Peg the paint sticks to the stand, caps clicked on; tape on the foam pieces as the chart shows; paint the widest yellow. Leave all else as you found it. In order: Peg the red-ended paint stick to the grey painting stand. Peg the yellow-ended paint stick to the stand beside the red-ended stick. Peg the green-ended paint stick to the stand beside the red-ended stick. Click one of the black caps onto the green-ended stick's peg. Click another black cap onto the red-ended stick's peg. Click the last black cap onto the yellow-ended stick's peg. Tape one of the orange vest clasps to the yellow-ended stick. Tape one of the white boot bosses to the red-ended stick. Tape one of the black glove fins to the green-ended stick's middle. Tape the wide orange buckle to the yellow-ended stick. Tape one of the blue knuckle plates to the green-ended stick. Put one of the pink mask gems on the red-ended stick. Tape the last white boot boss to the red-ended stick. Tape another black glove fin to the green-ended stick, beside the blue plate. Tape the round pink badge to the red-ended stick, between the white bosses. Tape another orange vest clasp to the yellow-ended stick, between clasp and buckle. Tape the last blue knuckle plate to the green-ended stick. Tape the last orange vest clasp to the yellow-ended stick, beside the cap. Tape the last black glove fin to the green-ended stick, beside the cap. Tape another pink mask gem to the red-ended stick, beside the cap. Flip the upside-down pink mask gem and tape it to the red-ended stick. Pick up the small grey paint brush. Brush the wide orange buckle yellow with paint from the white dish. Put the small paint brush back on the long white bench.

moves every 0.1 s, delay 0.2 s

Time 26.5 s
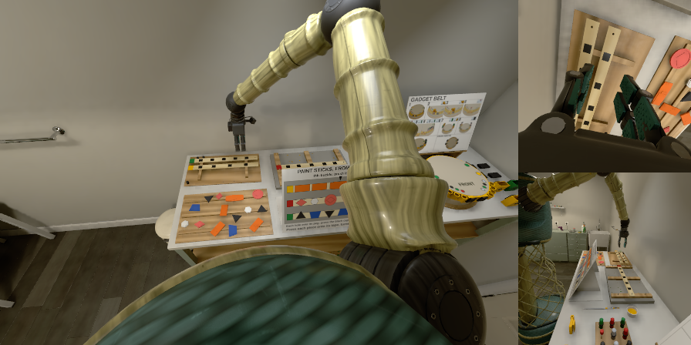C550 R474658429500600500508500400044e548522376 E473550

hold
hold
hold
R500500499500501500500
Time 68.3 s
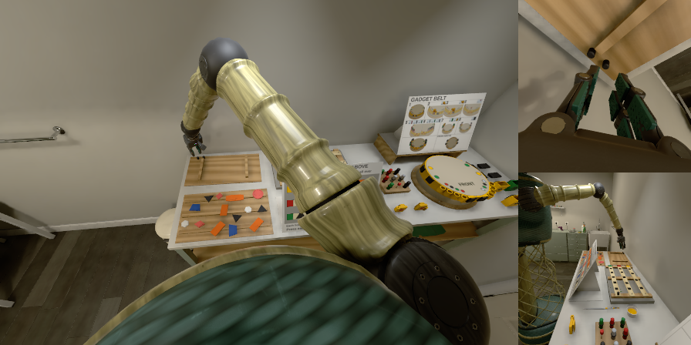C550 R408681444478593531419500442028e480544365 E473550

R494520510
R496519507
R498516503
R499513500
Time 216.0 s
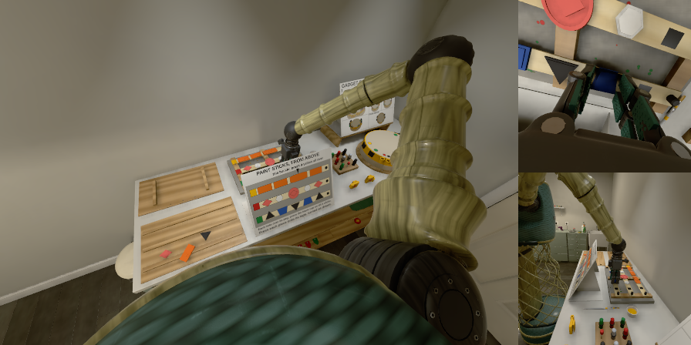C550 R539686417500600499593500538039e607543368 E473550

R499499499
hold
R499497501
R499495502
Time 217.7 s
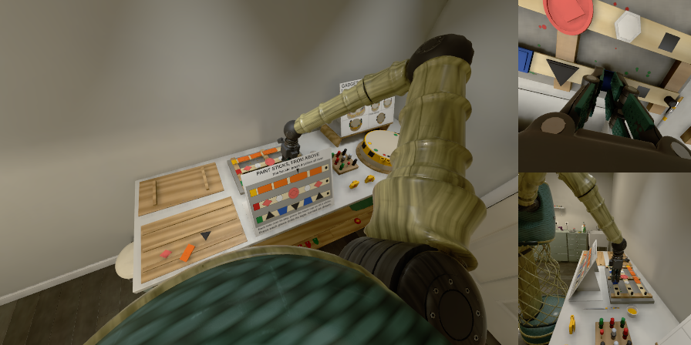C550 R538685418500600500593500538014e607543368 E473550

R500504499
R500506499e499505502
R499505500e501505501
hold
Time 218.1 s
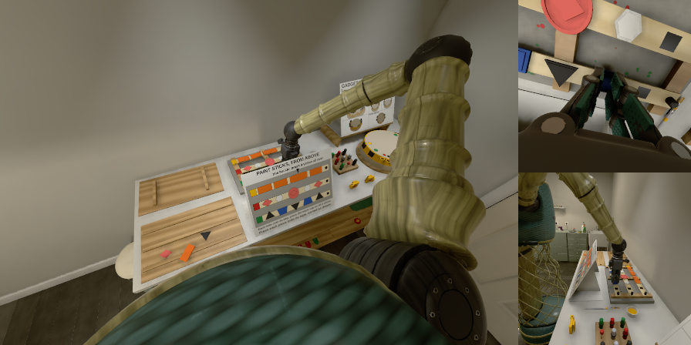C550 R538686418500600500592500538014e607544369 E473550

hold
R500496500
R497488499
R487480494500502500500
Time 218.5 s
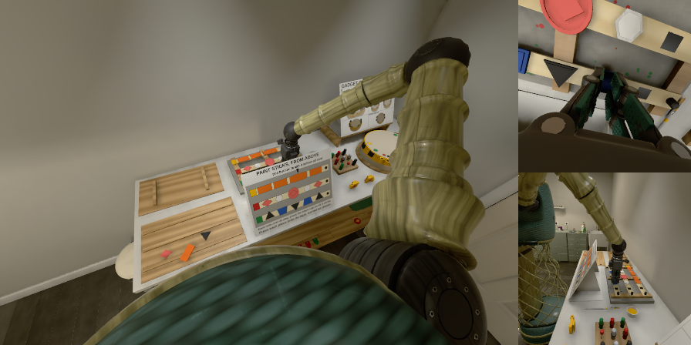C550 R538686418500600500592500538014e607544368 E473550

R474478487500504500531
R458485481500506500500e475486508
R447495477500508499500e461490515
R443500476500508499500e454491517
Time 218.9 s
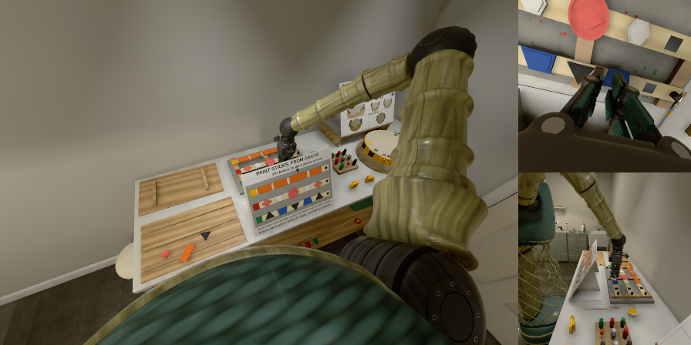C550 R530679415500600500594500534021e605539368 E473550

R442500474500508500500e453490515
R444499473500508501500e452492513
R445499471500508501500e451493511
R446499470500508500500e451493509
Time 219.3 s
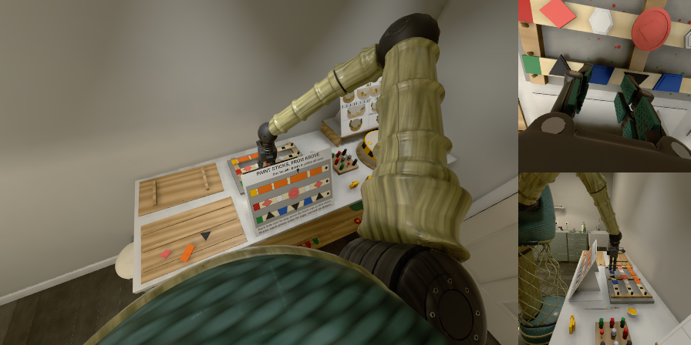C550 R503679402501600500598499521045e581534376 E473550

R447500468499508500500e451495507
R448500466499508501500e450495505
R450500463500509501500e450495503
R453500461500508501500e450495500
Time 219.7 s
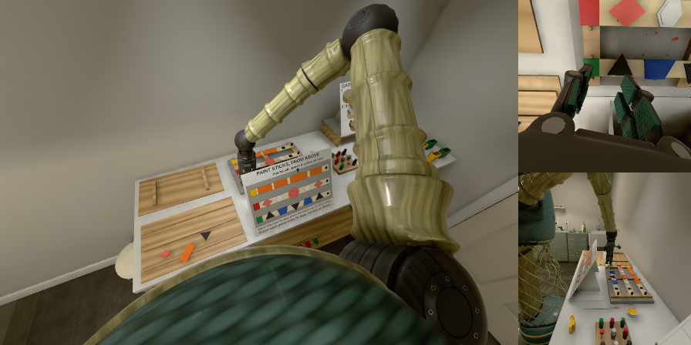C550 R484679391501600500599499510045e565531379 E473550

R454500459500508500500e449495498
R456500458500508500500e450497496
R458501455500507501500e450496494
R460501452500507501500e450498492
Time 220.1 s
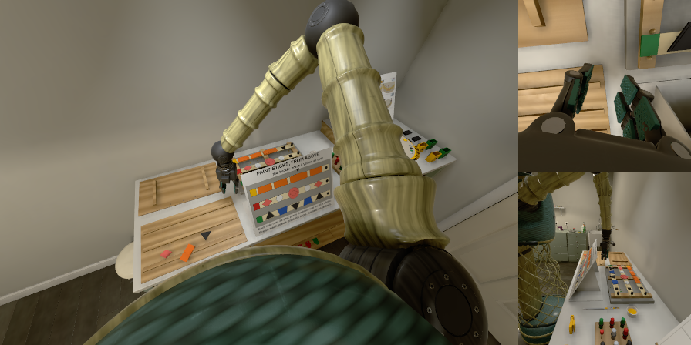C550 R461679372501600500600499496045e537529379 E473550

R462500452500507500500e451498490
R464501450499507500500e451499488
R466502448499506501500e452499486
R469501447500506501500e453500484
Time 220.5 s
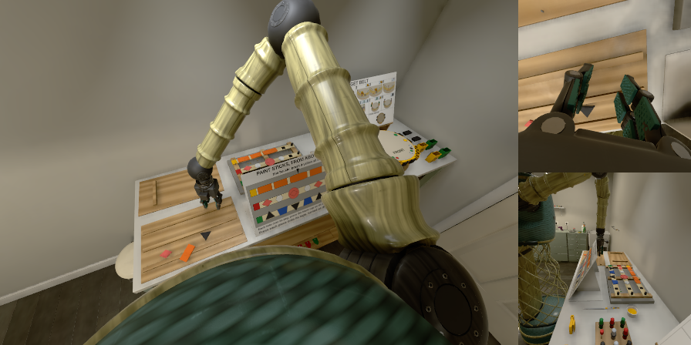C550 R445680351501600500599499486045e514528374 E473550

R472501446500506500500e454501482
R474501444499506500500e454503480
R476502444499506500500e456503479
R480502447500505500500e459504479
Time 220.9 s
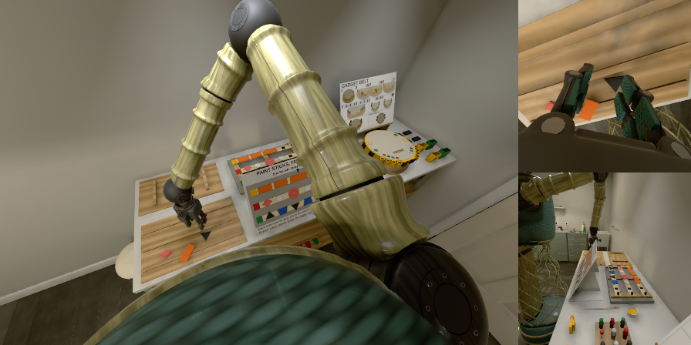C550 R432681327500600500597500477045e494528367 E473550

R483502451500504501500e465505481
R489501464499503501500
R493500477499502500500
R497500490
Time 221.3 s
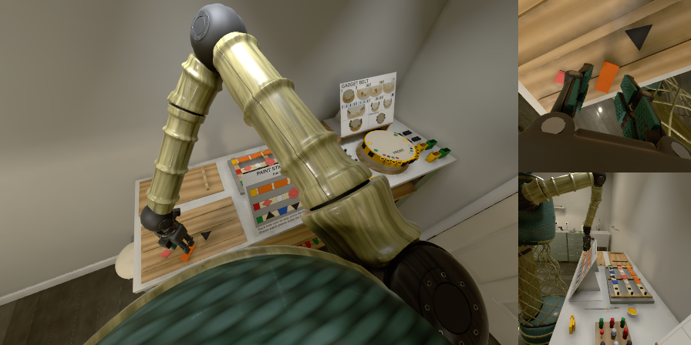C550 R425682309500600500596500471045e481529360 E473550

R499500497
hold
hold
R501504502500501500500
R503510504
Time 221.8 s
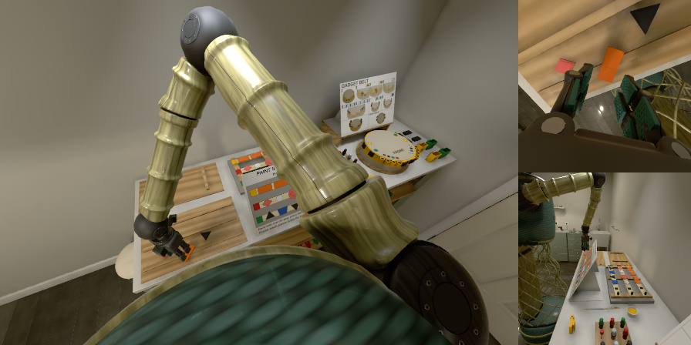C550 R424682305500600499595500469045e476529357 E473550

R505517507500502500500
R507522508500503500500e498516505
R505520505e498516505
R503516503500501501500e497513502
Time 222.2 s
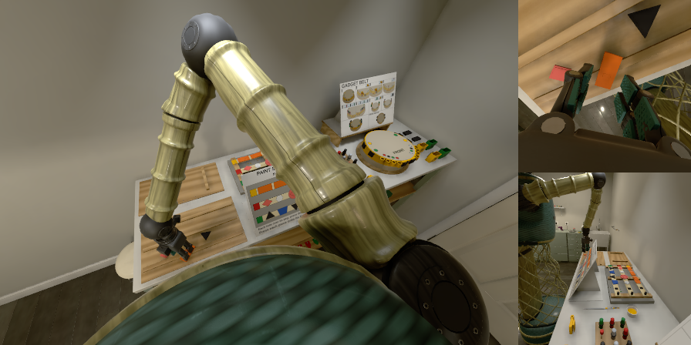C550 R426688307500600499594499466045e476534359 E473550

R501513501e496510501
R500510500501500500477e496509500
R500505500e497505499
R500502500500500500500e499502500
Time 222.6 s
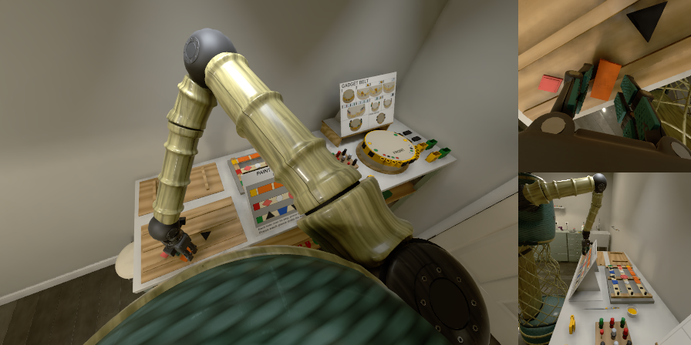C550 R427694308500600500594500466042e474539359 E473550

hold
R500500500
R500494499
R501485501
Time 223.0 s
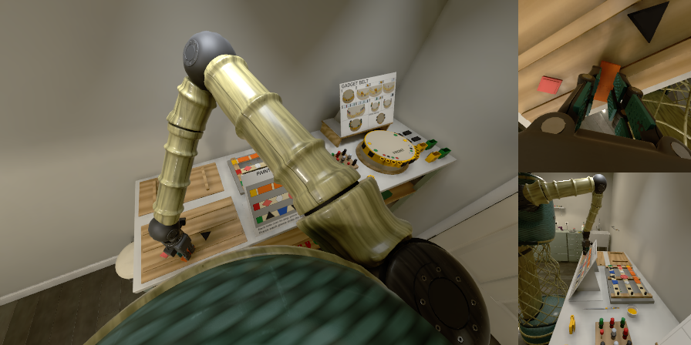C550 R426695308500600500594500466022e474539359 E473550

R503470507500502500500e517475502
R507462515500505500500e528469506
R515471531500510500500e538475514
R523486547500515500500e545485520
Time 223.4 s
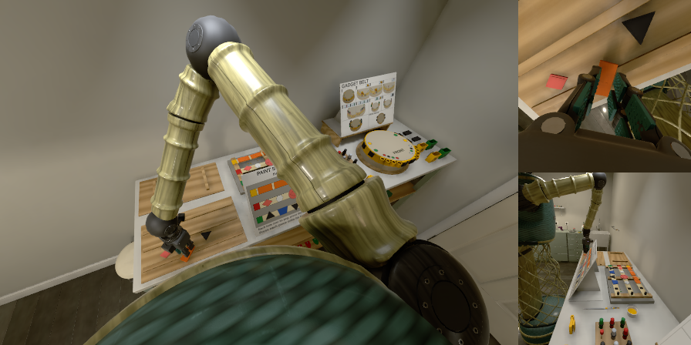C550 R428683311500600500593500463022e481529360 E473550

R527496555499517500500e547494522
R528499556499516499500e546497520
R529500555500515499500e545498518
R529500554501514500500e545499516
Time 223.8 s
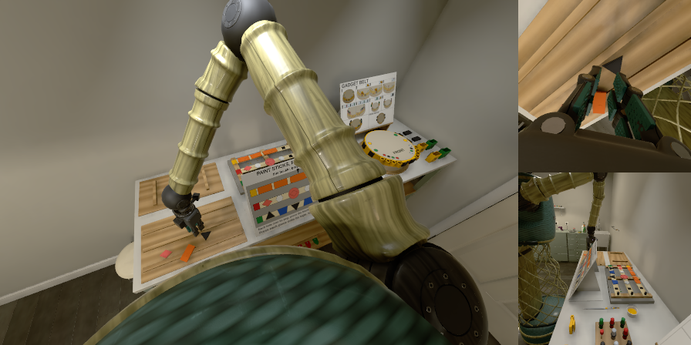C550 R439680332500600499582500443022e500525368 E473550

R530499553501513500500e545499514
R532500552500513499500e545501512
R533500553500512499500e545502511
R533500552500510500500e545503509
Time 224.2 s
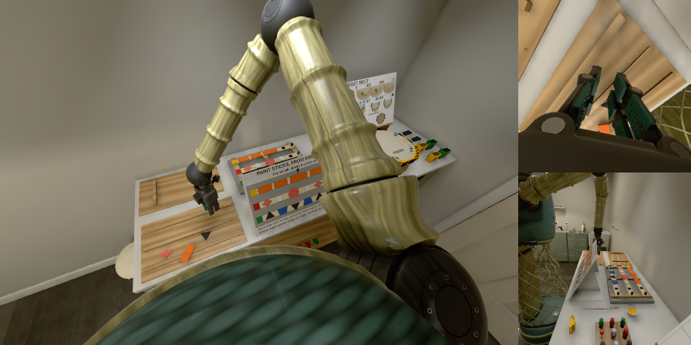C550 R452679356500600499568500427022e521525375 E473550

R534499551501509500500e544503507
R535500549501509499500e543505506
R535499550501508499500e542506505
R536500549500507500500e541507503
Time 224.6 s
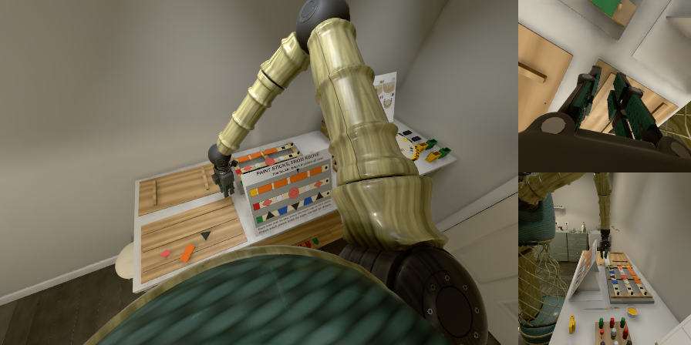C550 R465679375499600499558500419022e536526378 E473550

R537500548500506500500e541508502
R538500547501505500500e540510501
R539500547501504500500e538510500
R540500547501504499500e536511499
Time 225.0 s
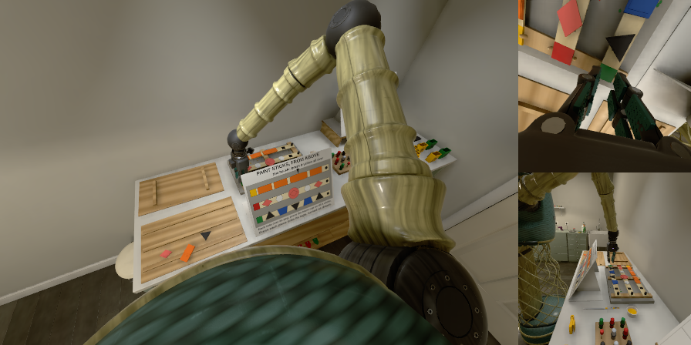C550 R480679396499600499550500413022e555530379 E473550

R540500546e534512498
R541500546500502500500e532514498
R540500545500503500500e529514498
R540500545501503499500e526515498
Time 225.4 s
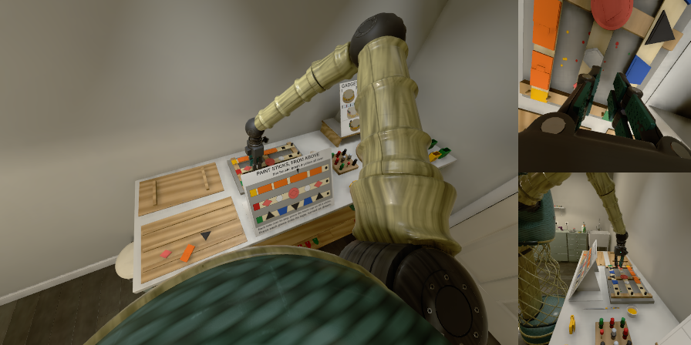C550 R497679416500600499546500411022e571535379 E473550

R540500545501503499500
R540500546
R540500546501502500500
R540500544501503500500e515517499
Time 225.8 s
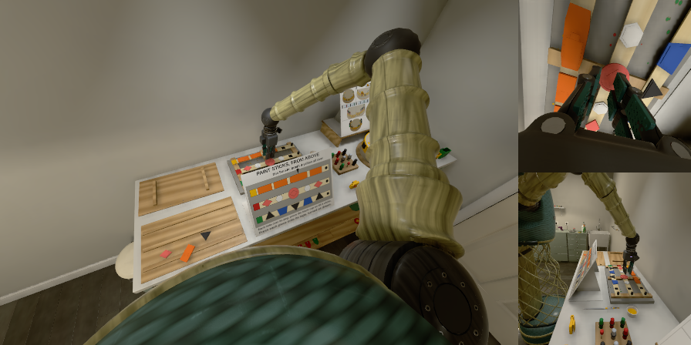C550 R517679439500600499542499409022e585544378 E473550

R538500542e512519500
R534503538501502499500e507519501
R522506526e500515503
R511510513501501500500
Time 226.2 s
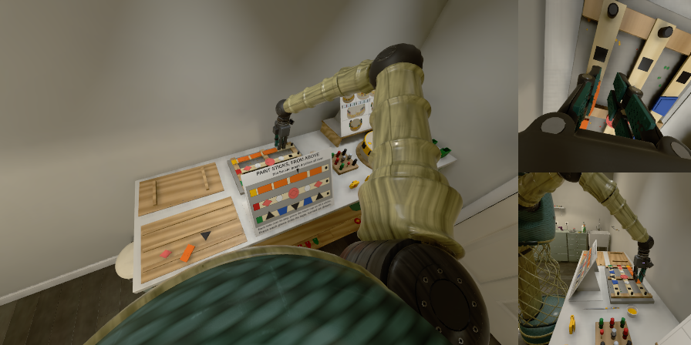C550 R533680457499600499539500408022e590552378 E473550

R503507504
hold
hold
hold
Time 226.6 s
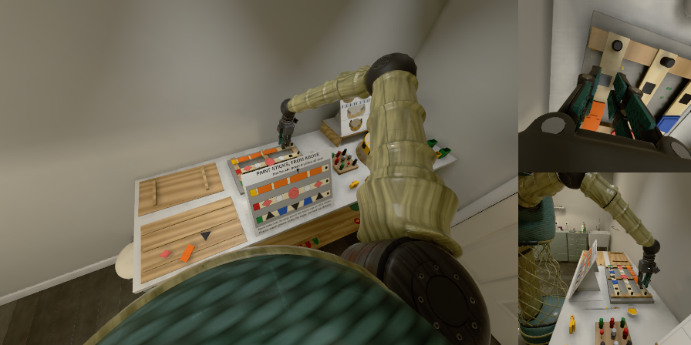C550 R537683461499600500538500408022e590555378 E473550

hold
hold
R497493497
R493487491500499500524
R481488478500496500500
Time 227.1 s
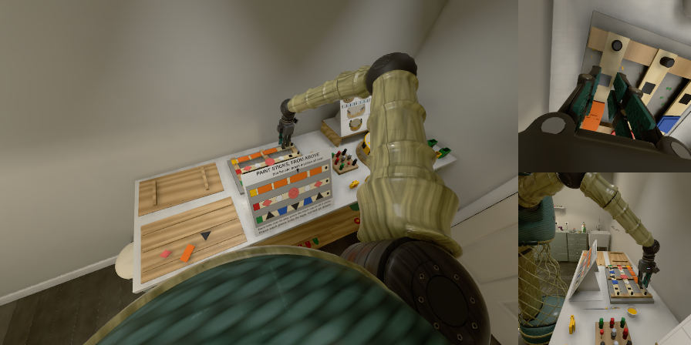C550 R537682461499600500538500408022e590554378 E473550

R469494464500493500500
R460498455500492500500e493483499
R458499452499492499500e490485500
R458499451499491500500
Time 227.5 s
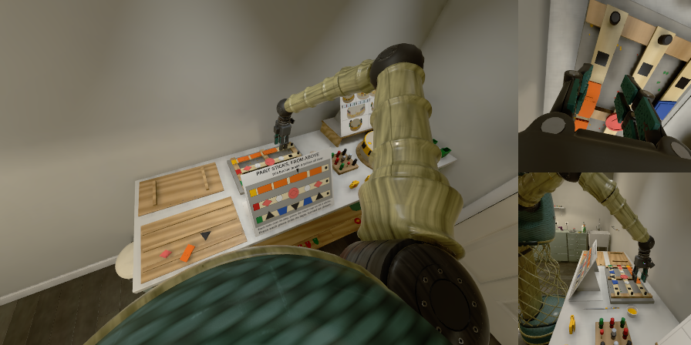C550 R527679450499600501545501410046e589546377 E473550

R459499452499491500500
R458499452499491500500e479485502
R457499452499491500500e477488503
R457499452500491500500e474488503
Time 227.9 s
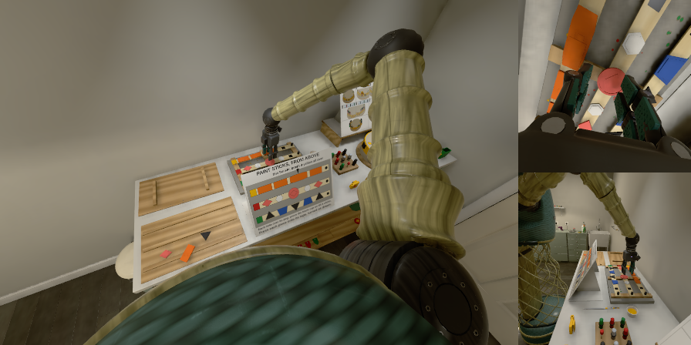C550 R509679429500600500556500417046e581540378 E473550

R458499451500492500500e470488503
R458500451499492501500e468490503
R458500451499491501500e465492503
R458499451499491500500e462491502
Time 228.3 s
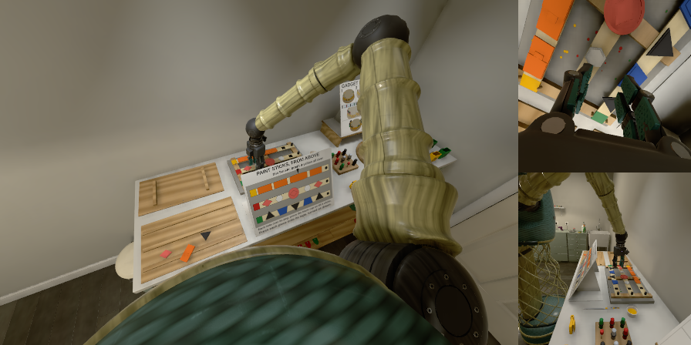C550 R494679411500600501565500424046e571535379 E473550

R459499452500491500500e461492501
R460499452500491500500e459494500
R460500451499492500500e457495499
R461500450499492501500e456495497
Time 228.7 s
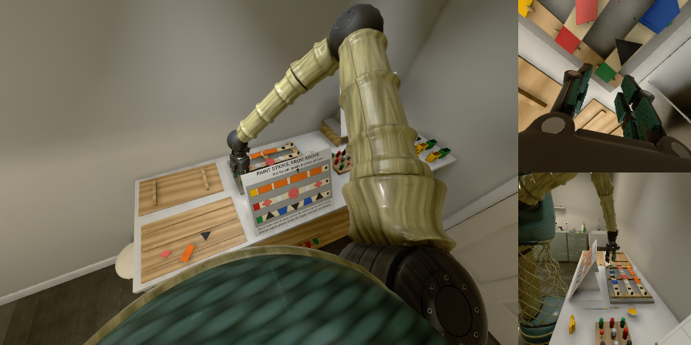C550 R474679388500600500575500434046e550530380 E473550

R462501449499492501500e454495495
R463500448500492500500e454497494
R464500447500493500500e454499493
R466501446500493500500e454500491
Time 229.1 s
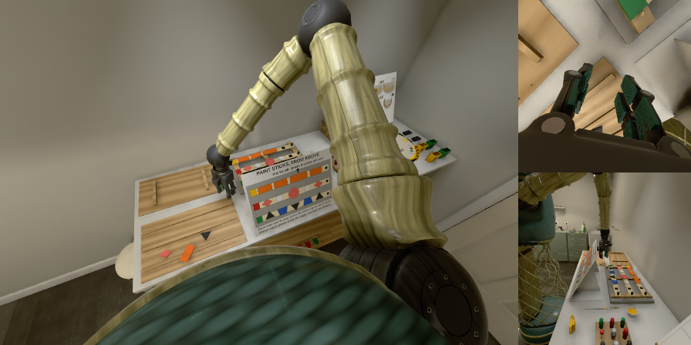C550 R458679366500600500583500444046e530528378 E473550

R468501446499493501500
R469502445499493501500
R470502445500494500500e452503485
R471502443500494500500e453506484
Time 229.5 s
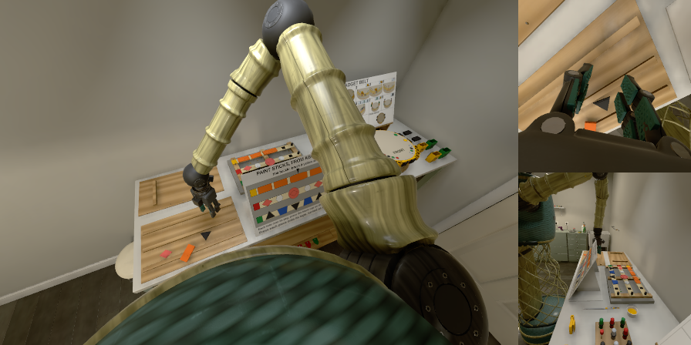C550 R444680343500600500588500453046e509528373 E473550

R473502443499494500500e454506482
R475502445499494500500e456506481
R478502450500495501500e461507481
R484502462500497501500
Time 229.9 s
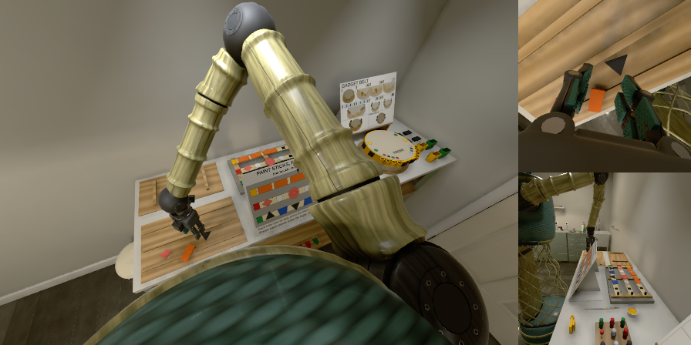C550 R431681319501600500592499461046e488530365 E473550

R491501476
R496500490499499500500
hold
hold
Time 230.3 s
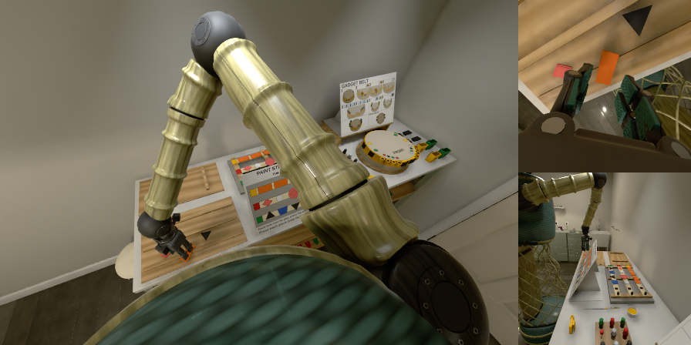C550 R426682305500600500594500465046e479532360 E473550

R500500500
R500500499
R501503501
R502509503500499500500
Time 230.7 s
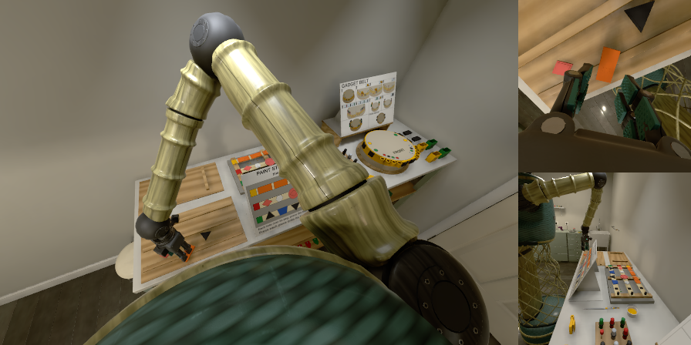C550 R425682304500600499594500465046e479532360 E473550

R503516506500498500500
R503522508500498500500e498517505
R502523507500498500500e497519505
R502519503e496516503
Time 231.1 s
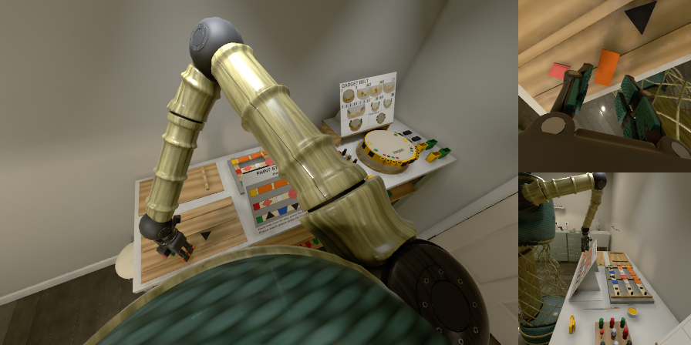C550 R426687306500600499594500467046e478537361 E473550

R501514501
R501512500
R500508500
hold
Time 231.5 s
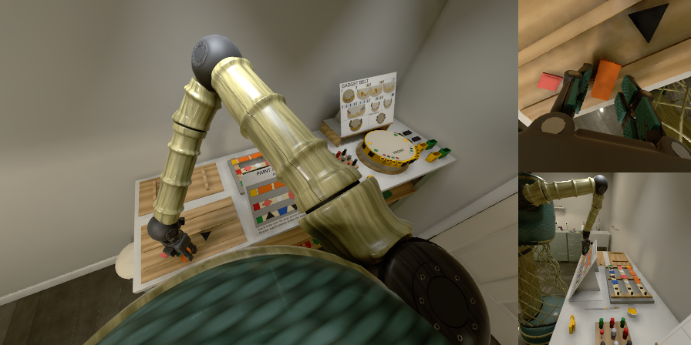C550 R427694308500600499595499468046e477542362 E473550

R500502500500500501497
R500502500500500501496
R500502500500500500500
hold
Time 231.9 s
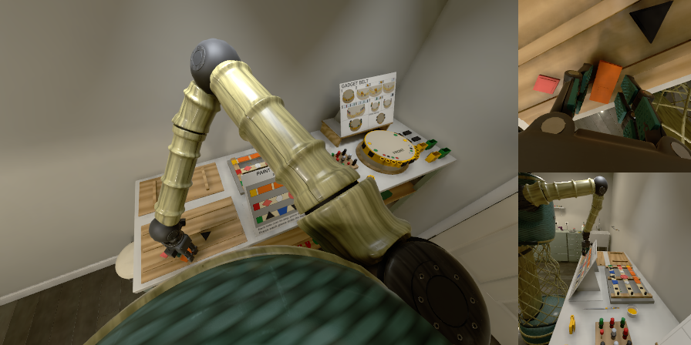C550 R427696308500600500595500468044e476543362 E473550

hold
R499501500
R499500500500500500490
R499500500500500500490
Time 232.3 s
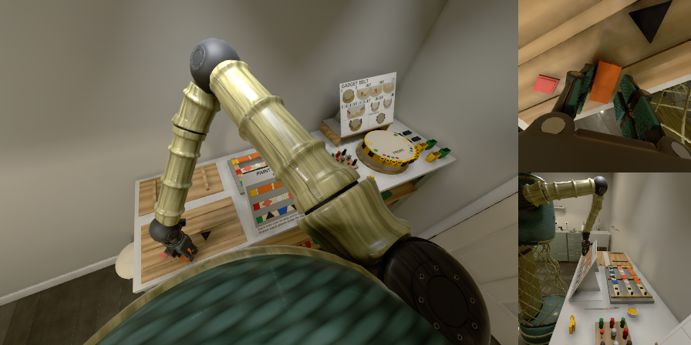C550 R427696308500600500595500468042e476543362 E473550

R500500500500500501490
hold
hold
R500500500500500500495
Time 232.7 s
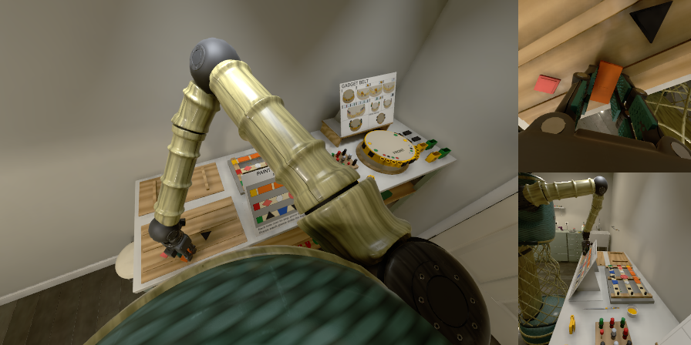C550 R427695308500600500595500468027e476542362 E473550

hold
R500500500500500500490
R500499500500500500490
R500493500500500500505
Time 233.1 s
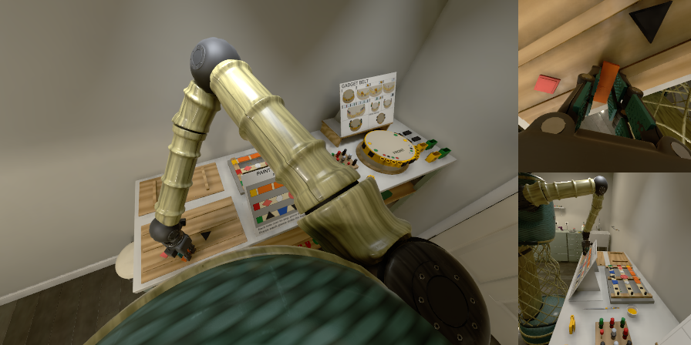C550 R427695308500600500595500468022e476542362 E473550

R500484500
R501472504500501500500e514478502
R504464510500503500497e524472505
R513470528500508500500e535475511
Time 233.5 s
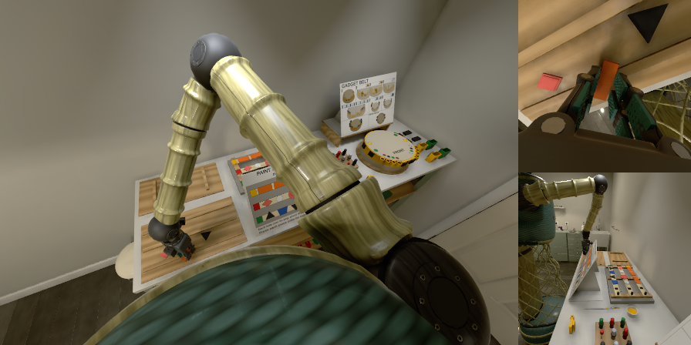C550 R427691308500600500595500468025e479537362 E473550

R521484545500513500500e544484518
R526494555499516499500e548492521
R526498554499516499500e545495519
R517500534500510500500e528498511
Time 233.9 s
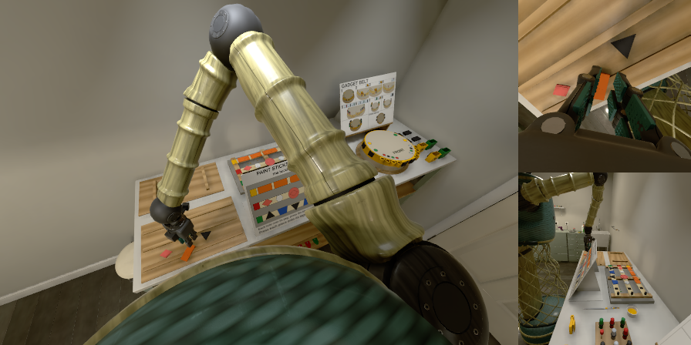C550 R432680319499600500591501458022e492529366 E473550

R506500511
hold
hold
hold
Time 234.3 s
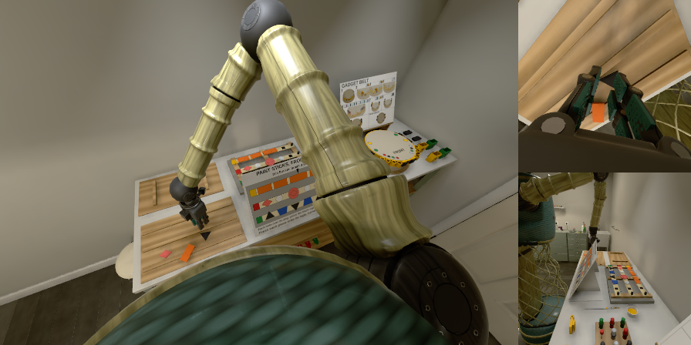C550 R439680334499600499583500444022e504528371 E473550

hold
R497500492500498500522
R492501482500496500500
R485502468500492500500
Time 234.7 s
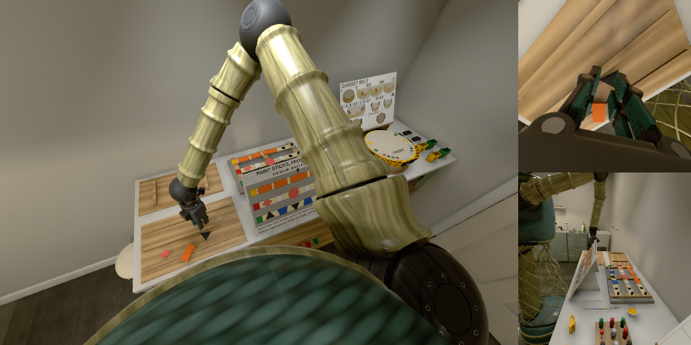C550 R439680333500600500583500445023e503528370 E473550

R479503456500488500500e463506485
R477504450500487500500e459508483
R478504451500487500500e460508481
R483502463500490500500e470507485
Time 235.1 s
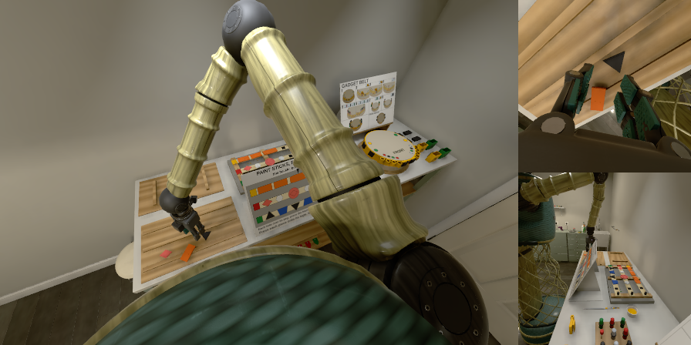C550 R432681318500600500590500457044e488530365 E473550

R490501477500494500500
R496500490
R499501497
hold
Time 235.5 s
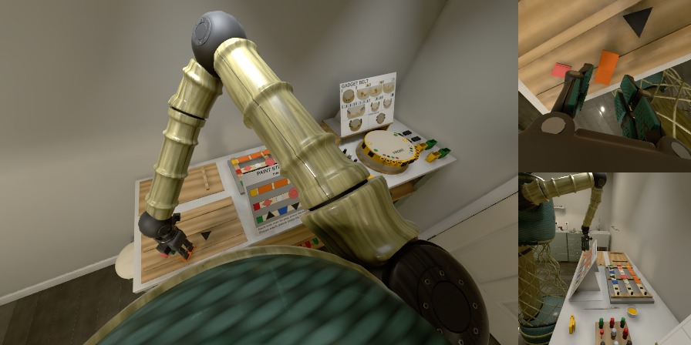C550 R426682305500600500595500469044e479532360 E473550

R500500500
hold
R501504502
R502510504
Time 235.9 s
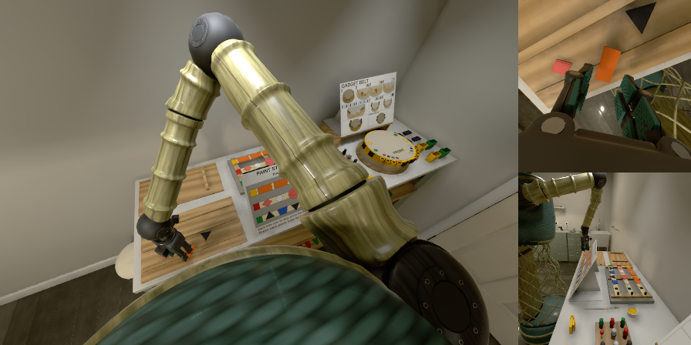C550 R426682305500600500595500468045e479532360 E473550

R503518507
R502522509
R502521506e498517505
R502517503
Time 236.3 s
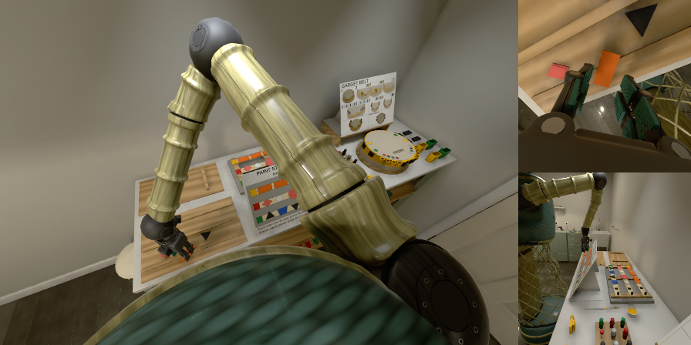C550 R426686306500600500595500468044e478535361 E473550

R501513502
R500510500
hold
R500501500
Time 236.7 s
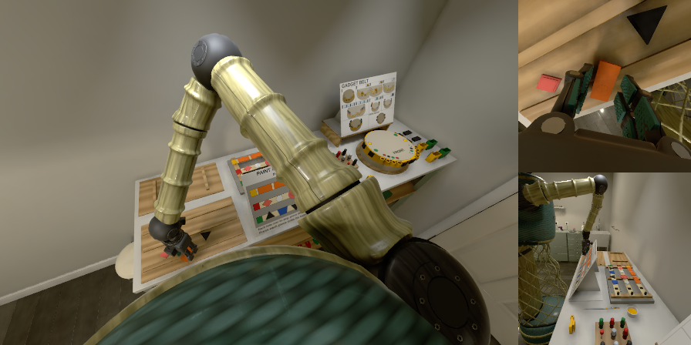C550 R427695308500600500595500468045e476542362 E473550

R500500500500501500478
hold
hold
hold
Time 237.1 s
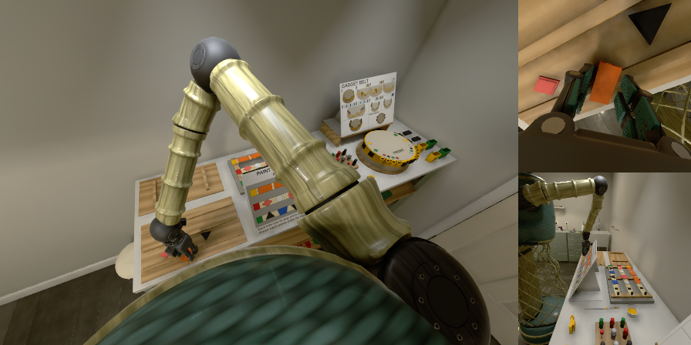C550 R427696308500600500595500468037e476542362 E473550

hold
hold
R500497500
R500494500
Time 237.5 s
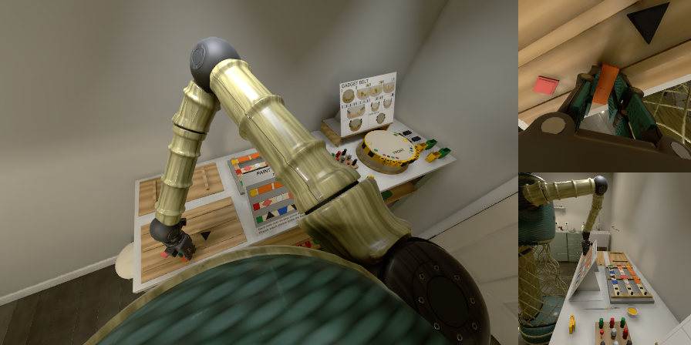C550 R427696308500600500595500468024e476542362 E473550

R500492500
R500491500
R500492500
R500493500
